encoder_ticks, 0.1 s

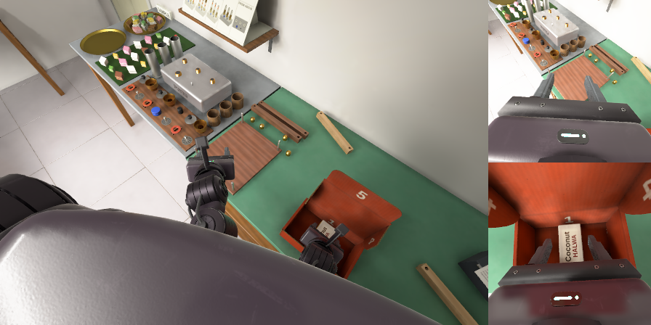R joints -25 10 -36 101 51 -35 11, 363 -162 84, 60 -23 -77, -35 -94 0, 72. L joints -27 9 -34 133 69 -33 -21, 406 227 298, 76 35 -55, 42 -91 0, 60. Torso joints 931. Base. Camera 115 24 826, 47 18 -86, 36 -93 0
1758,2166,1637,3202,2630,1645,2170,72,1741,2151,1661,3560,2836,1676,1813,60,931,0,0,2048

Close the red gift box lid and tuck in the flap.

1746,2169,1627,3261,2672,1622,2117,60,1742,2151,1661,3559,2836,1676,1813,60,931,0,0,2048
